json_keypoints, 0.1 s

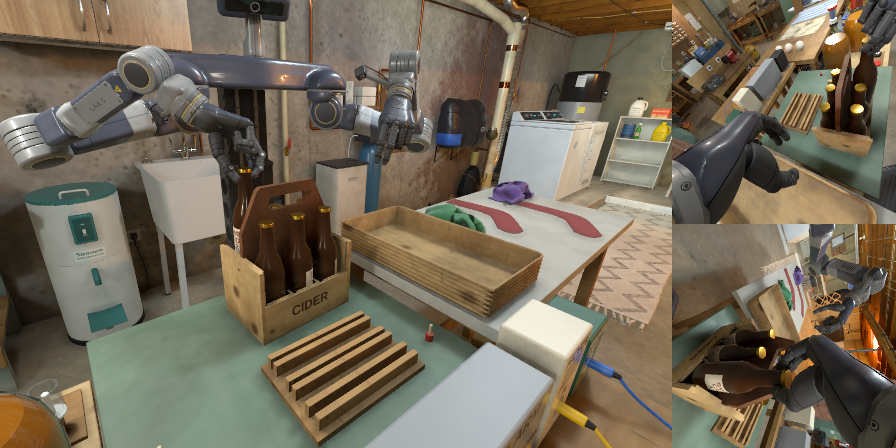R 395 -162 312, 48 14 -87, -20 98 4, 20, tips 15 27 124, 25 63 126, 6 61 125, -10 43 56, -22 42 51. L 428 153 332, -10 -14 -98, -82 58 1, 45, tips 15 -17 124, 24 -76 125, 7 -77 125, -10 -40 66, -21 -39 59. Base. Camera 1034 -359 463, -78 51 -36, 53 85 3
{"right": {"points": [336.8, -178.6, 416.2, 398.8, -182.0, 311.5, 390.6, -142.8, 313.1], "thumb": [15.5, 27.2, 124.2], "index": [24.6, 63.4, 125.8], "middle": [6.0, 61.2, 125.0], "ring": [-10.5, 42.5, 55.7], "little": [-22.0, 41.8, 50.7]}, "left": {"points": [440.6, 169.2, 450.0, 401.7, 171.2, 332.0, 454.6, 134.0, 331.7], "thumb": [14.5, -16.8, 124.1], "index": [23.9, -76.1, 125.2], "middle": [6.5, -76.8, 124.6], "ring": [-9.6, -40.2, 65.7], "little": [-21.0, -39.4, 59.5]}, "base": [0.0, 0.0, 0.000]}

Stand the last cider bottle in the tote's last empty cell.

{"right": {"points": [340.0, -181.3, 412.6, 400.5, -177.6, 308.3, 395.3, -152.7, 309.3], "thumb": [17.5, 52.3, 115.9], "index": [21.5, 48.0, 120.4], "middle": [5.5, 52.1, 120.8], "ring": [-10.7, 42.8, 55.4], "little": [-21.6, 41.7, 50.6]}, "left": {"points": [440.7, 169.3, 450.0, 401.7, 171.3, 332.0, 454.7, 134.0, 331.7], "thumb": [14.6, -16.9, 124.1], "index": [23.8, -76.6, 125.1], "middle": [6.5, -76.9, 124.5], "ring": [-9.7, -40.9, 65.8], "little": [-20.7, -39.4, 59.6]}, "base": [-0.1, 0.0, 0.000]}
